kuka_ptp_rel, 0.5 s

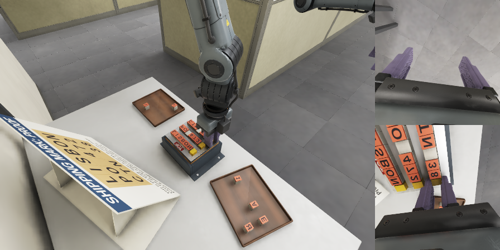R joints 16 104 -83 112 -23 -6 115, 138 -569 88, 0 0 -100, 35 94 0, 19. L joints 35 -16 -34 72 23 -111 16, 532 -57 217, 0 0 -100, 0 100 0, 94. Torso joints 581. Camera 257 -915 561, -34 57 -74, 87 50 -2

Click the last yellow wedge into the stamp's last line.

R: PTP_REL {A1 -0.01, A2 -0.09, A3 0.01, A4 0.00, A5 -0.13, A6 -0.04, A7 0.07}
R: GRIP(33.7)
